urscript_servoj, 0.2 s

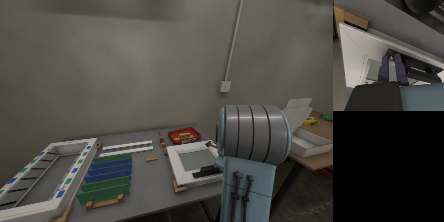R joints -3 11 -41 122 -5 57 85, 372 -201 63, 1 0 -100, -58 81 0, 12. Torso joints 353. Camera 30 165 557, 90 -20 -40, -22 -98 0
servoj([-0.0526, 0.1993, -0.7087, 2.1335, -0.0941, 1.0019, 1.4910])
rq_move(211)
set_torso([0.353])

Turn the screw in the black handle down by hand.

servoj([0.0188, 0.1894, -0.6180, 2.1313, -0.1169, 1.0001, 1.0674])
